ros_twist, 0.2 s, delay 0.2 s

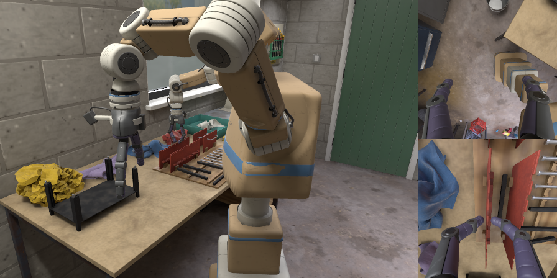R 363 -564 120, 0 0 -100, -88 47 0, 12, tips 0 -15 146, 0 14 147. L 320 360 380, 0 0 -100, 0 -100 0, 126, tips 0 75 146, 0 -74 147. Base. Camera 130 939 672, 4 -94 -34, -100 -5 1

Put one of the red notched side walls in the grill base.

right_twist: {linear: {x: 0.000, y: -0.001, z: -0.004}, angular: {x: 0.00, y: 0.00, z: 0.00}}
right_gripper: {position: 0.013}
right_thumb: {thumb_x: 0.000, thumb_y: 0.000, thumb_z: 0.000}
right_index: {index_x: 0.000, index_y: 0.000, index_z: 0.000}
left_twist: {linear: {x: 0.000, y: 0.000, z: 0.000}, angular: {x: 0.00, y: 0.00, z: 0.00}}
left_gripper: {position: 0.126}
left_thumb: {thumb_x: 0.000, thumb_y: 0.000, thumb_z: 0.000}
left_index: {index_x: 0.000, index_y: 0.000, index_z: 0.000}
cmd_vel: {linear: {x: 0.000, y: 0.000}, angular: {z: 0.00}}
